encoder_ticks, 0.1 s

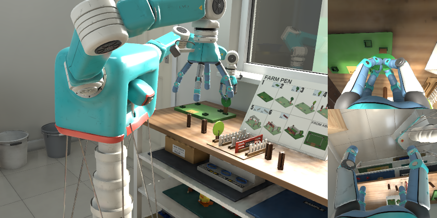R joints 114 78 -81 109 120 -97 -33, 399 -272 337, 0 0 -100, 0 100 0, 126, tips 0 -73 123, 72 0 123, 0 72 123, -72 0 123. L joints 72 102 -89 84 -73 73 3, 368 639 112, -5 2 -100, 99 15 -5, 5, tips 0 9 122, 9 0 123, 0 -9 122, -8 0 122. Torso joints 357. Base. Camera 550 -1124 524, -28 92 -27, 96 29 2
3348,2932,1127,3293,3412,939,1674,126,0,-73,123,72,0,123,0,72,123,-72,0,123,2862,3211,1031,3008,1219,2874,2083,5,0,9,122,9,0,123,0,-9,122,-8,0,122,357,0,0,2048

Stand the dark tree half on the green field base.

3348,2931,1127,3293,3412,939,1674,126,0,-73,123,72,0,123,0,72,123,-72,0,123,2855,3207,1029,3007,1219,2864,2083,0,0,-3,114,-15,0,105,1,11,108,14,0,107,357,0,0,2048
